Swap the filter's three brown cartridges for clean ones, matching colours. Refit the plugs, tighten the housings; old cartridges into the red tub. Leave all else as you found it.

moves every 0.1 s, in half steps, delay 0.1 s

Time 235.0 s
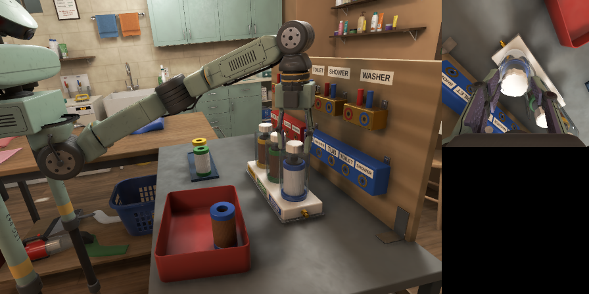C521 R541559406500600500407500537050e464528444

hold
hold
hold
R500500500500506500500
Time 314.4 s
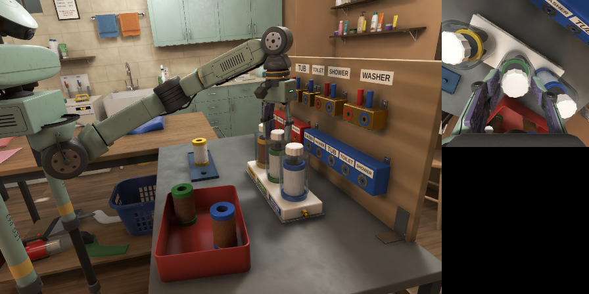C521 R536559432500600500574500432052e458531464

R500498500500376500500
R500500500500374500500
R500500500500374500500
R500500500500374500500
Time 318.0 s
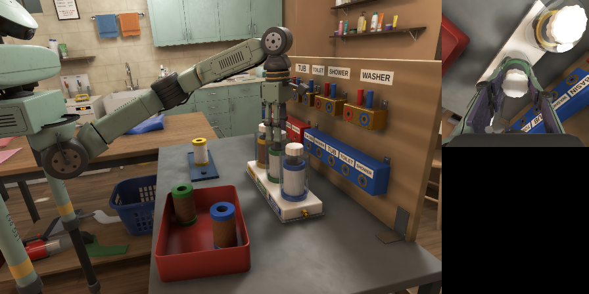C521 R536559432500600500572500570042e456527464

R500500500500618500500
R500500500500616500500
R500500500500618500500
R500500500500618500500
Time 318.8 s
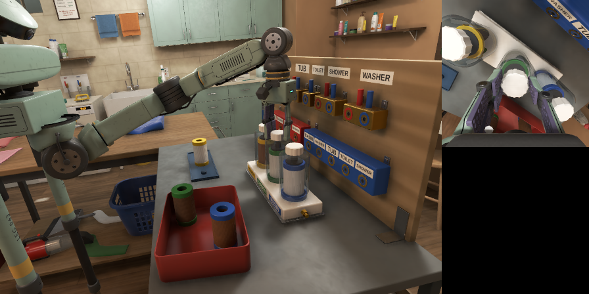C521 R536560432500600500563500422042e457530464

R500500500500612500500
R500500500500598500500
R500500500500576500510
R500500500500544500500
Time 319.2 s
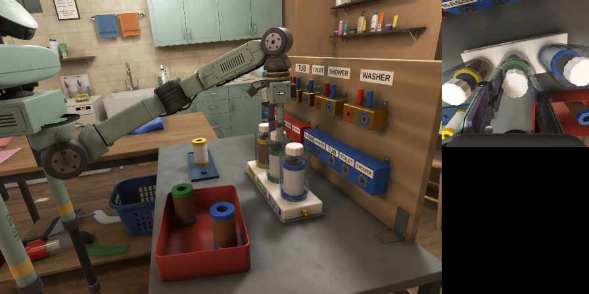C521 R536560432500600500494500400042e458532464

hold
hold
hold
hold
R500500500500460500500
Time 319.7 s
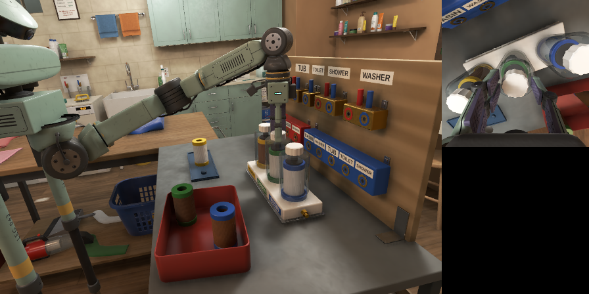C521 R536560432500600500481500402052e458532464

R500500500500420500500
R500500500500392500500
R500500500500382500500
R500500500500376500500e500500500
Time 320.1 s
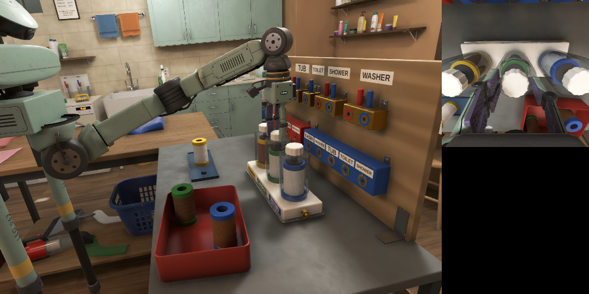C521 R536560432500600500527500404052e458531464

R500500500500374500500
R500500500500372500500
R500500500500372500500
R498498501500374500500
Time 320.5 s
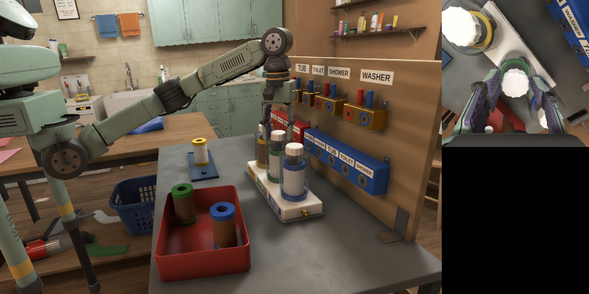C521 R536560432500600500591500459052e457530464

R500500503500378500500
R500500500500374500500
R502500499500374500500
R500500500500374500500
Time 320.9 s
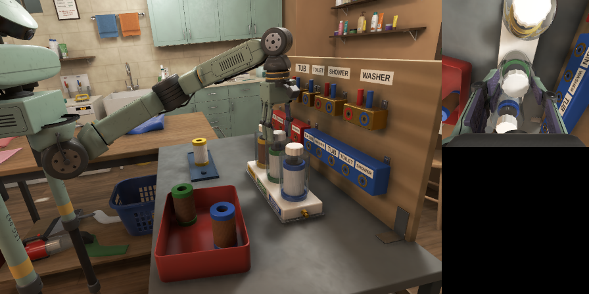C521 R536560432500600500589500545052e457529464

R500500500500376500500
R500500500500376500500
R500500500500376500500
R500500500500376500500
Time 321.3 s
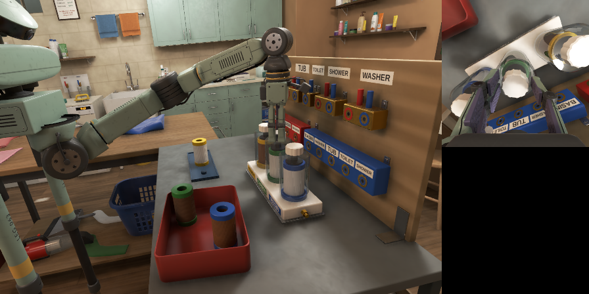C521 R536560432500600500520500598052e456527463

R500500500500372500500
R500498500500372500500
R500500500500376500500
R500500500500384500500
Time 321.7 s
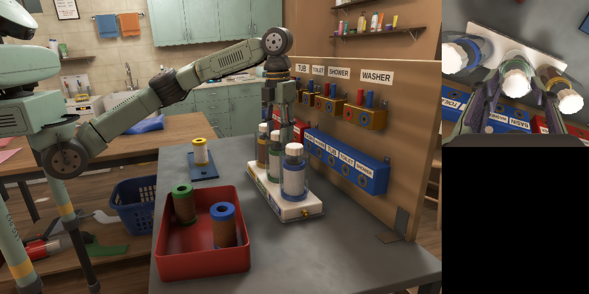C521 R536560432500600500437500577052e455524463

R500500500500402500481
R500500500500440500500
R500500500500476500500
hold
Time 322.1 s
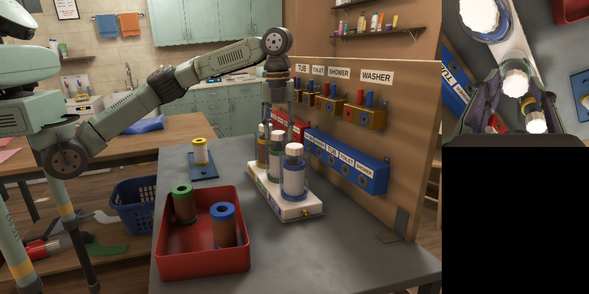C521 R536560432500600500402500521047e454522463

hold
hold
hold
hold
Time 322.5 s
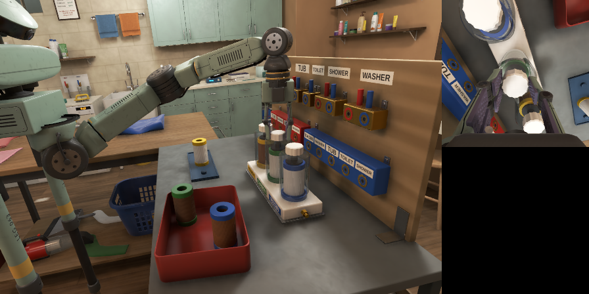C521 R536560432500600500402500519042e454522463

R500500500500506500500
R500500500500538500500
R500500500500572500500
R500500500500598500500
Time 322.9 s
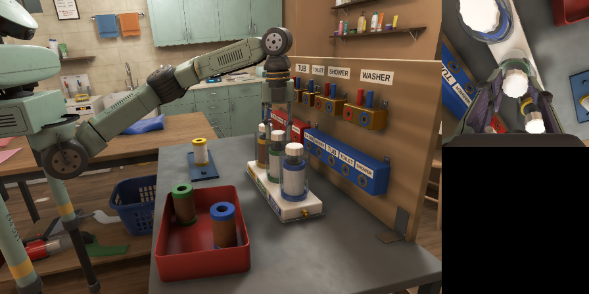C521 R536560432500600500404500528042e454522463

R500500500500612500500
R499500498500616500500
R499500498500616500500
R499500498500616500500
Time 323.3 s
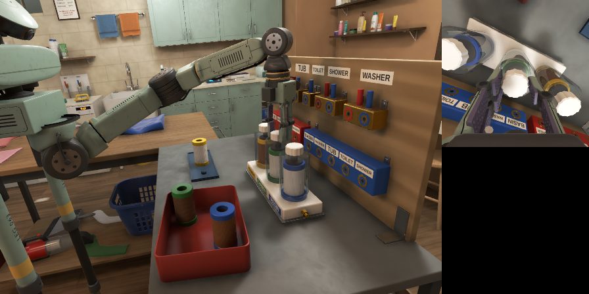C521 R536560432500600500449500586042e455525463

R499500498500616500500
R499500498500616500500
R499500498500618500500
R499500498500618500500
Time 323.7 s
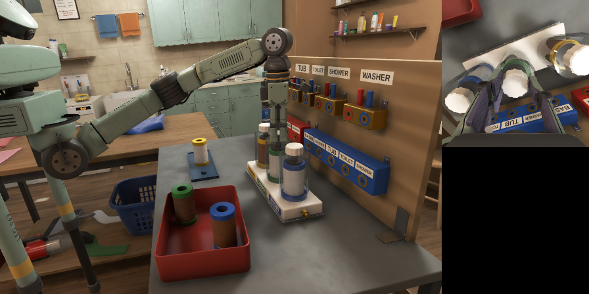C521 R536560432500600500528500596042e456527464

R499500498500618500500
R500500500500616500500
R498500501500616500500
R498500501500616500500
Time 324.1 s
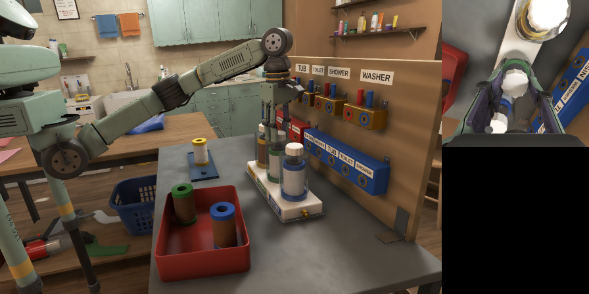C521 R536560432500600500590500544042e457529464

R498500501500618500500
R500500500500616500500
R500500500500616500500
R498500501500616500500
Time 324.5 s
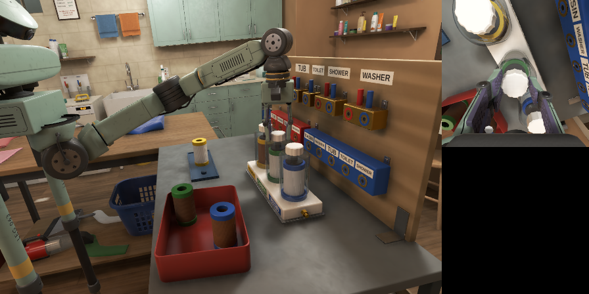C521 R536560432500600500593500463042e457530464

R498500501500618500500
R500500500500616500500
R500500500500612500500
R500500500500596500500
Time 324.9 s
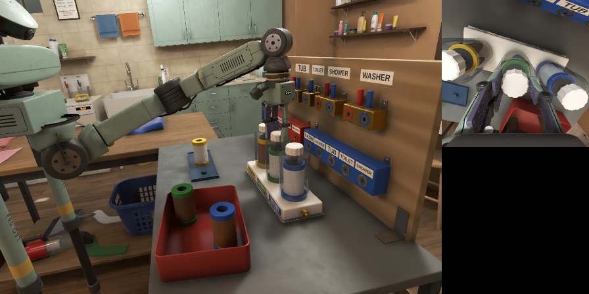C521 R536560432500600500536500407042e458531464

R500500500500574500510
R500500500500544500500
hold
hold
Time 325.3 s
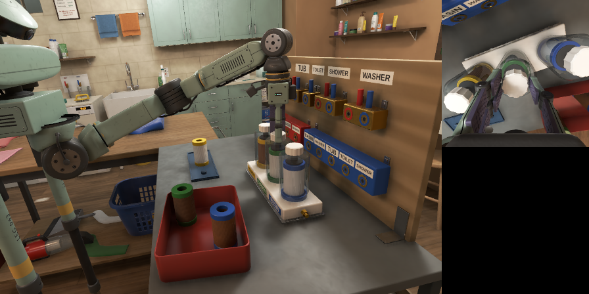C521 R536560432500600500482500402047e458532464

R500500500500494500500
R500500500500464500500
R500500500500428500500
R500500500500402500500
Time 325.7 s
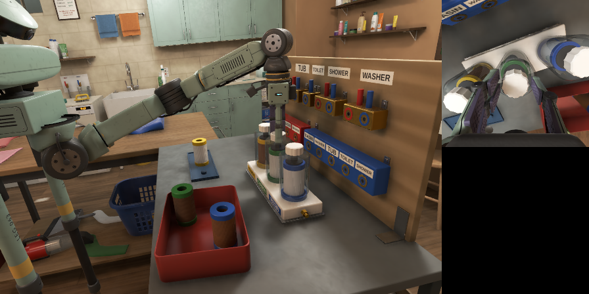C521 R536560432500600500491500400052e458532464

R501500502500388500500
R501500502500384500500
R500500500500382500500
R500500500500380500500e498500501
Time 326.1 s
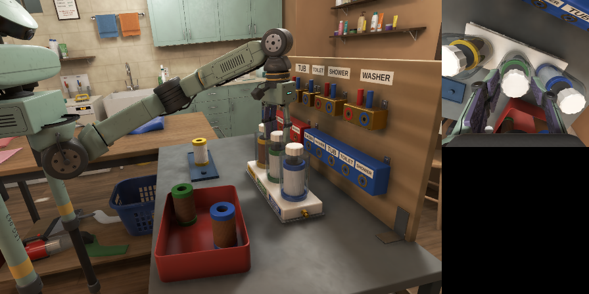C521 R536560432500600500560500420052e457531464

R500500500500384500500
R500500500500384500500
R500500500500384500500
R500500500500384500500
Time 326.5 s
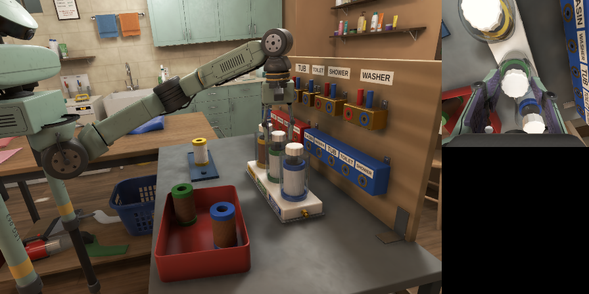C521 R536560432500600500600500492052e457530464

R500500500500382500500
R500500500500384500500
R500500500500384500500
R500498500500384500500
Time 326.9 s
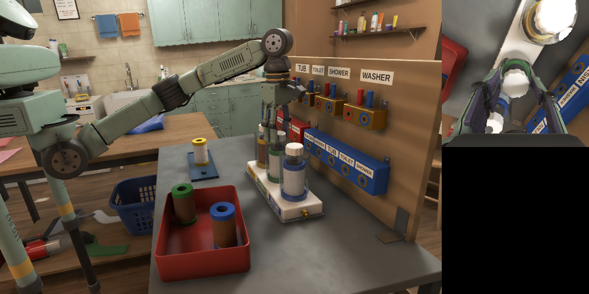C521 R536560432500600500573500568052e457528464

R500500500500382500500
R500500500500382500500
R500500500500384500500
R500500500500382500500
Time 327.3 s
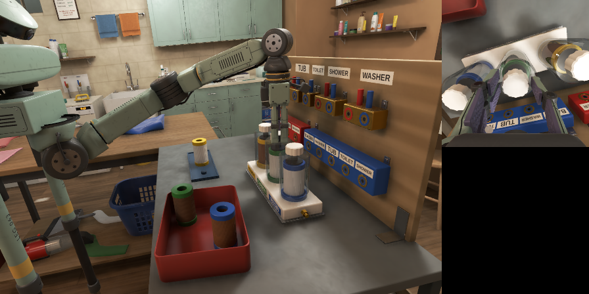C521 R536560432500600500500500600052e456526464

R499500498500382500500
R500500500500382500500
R500500500500382500500
R500500500500382500500
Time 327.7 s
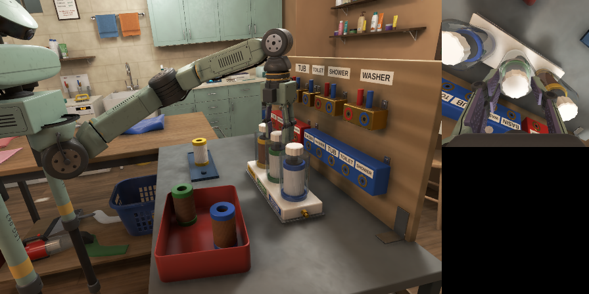C521 R536560432500600500426500567052e455524463

R500498500500386500500
R500500500500394500500
R500500500500406500481
R500500500500440500500
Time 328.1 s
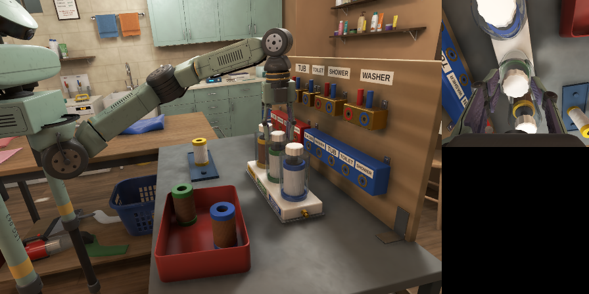C521 R536560432500600500400500493052e454522463

hold
hold
hold
hold
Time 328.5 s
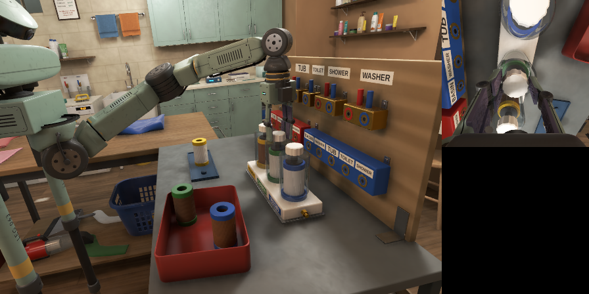C521 R536560432500600500406500467043e453521462

hold
hold
hold
hold
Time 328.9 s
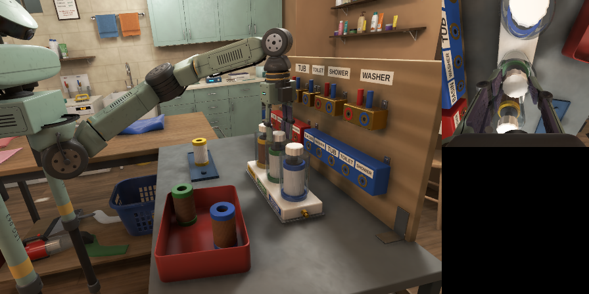C521 R536560432500600500405500467042e453521462

R500502500500538500500
R500502500500578500500
R500502500500604500500
R500502500500616500500
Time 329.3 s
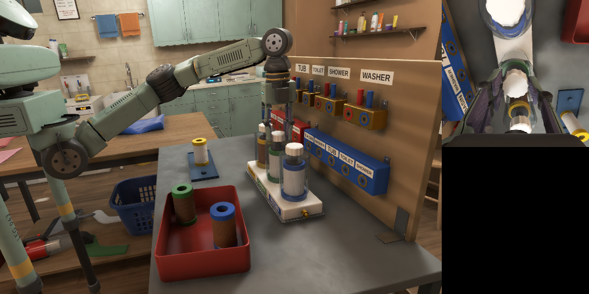C521 R536560432500600500400500501042e454521463

R500502500500622500500
R500502500500618500500
R500502500500620500500
R500502500500622500500
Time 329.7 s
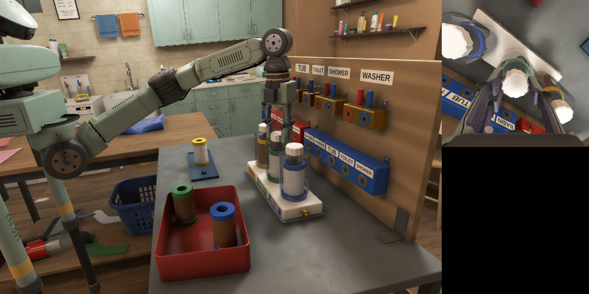C521 R536560432500600500435500576042e455524463

R500502500500620500500
R500502500500622500500
R500502500500622500500
R500502500500622500500
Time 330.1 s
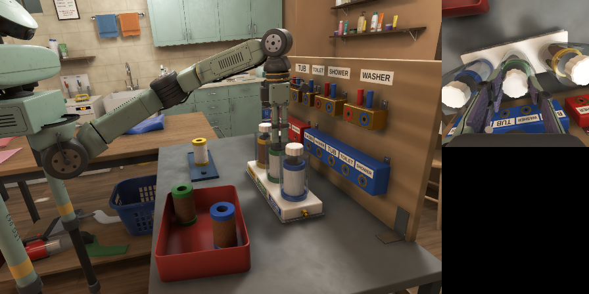C521 R536560432500600500514500599042e456526464

R500502500500622500500
R500502500500622500500
R500502500500622500500
R500502500500622500500
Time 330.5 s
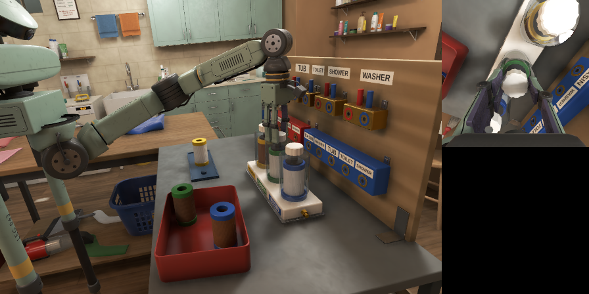C521 R536560432500600500584500554042e456528464

R500502500500620500500
R500502500500620500500
R499502498500618500500
R499502498500622500500
